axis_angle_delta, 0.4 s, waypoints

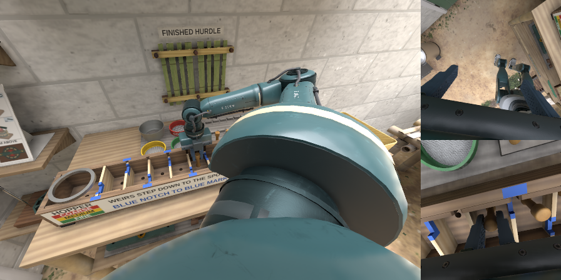R 326 -395 86, -2 -1 -100, -68 -73 2, 20. L 345 318 466, 1 0 -100, 0 -100 0, 110. Base. Head -59 42. Camera 70 -69 543, 38 -64 -67, -86 -51 0

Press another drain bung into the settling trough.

right position: -0.1 -0.1 0.0; rotation: 0.25 0.97 0.04 0.8; gripper: 3.5
left position: 0.2 -0.2 0.1; rotation: 0.74 0.67 0.00 0.2
base: 0.0 0.0 0.0
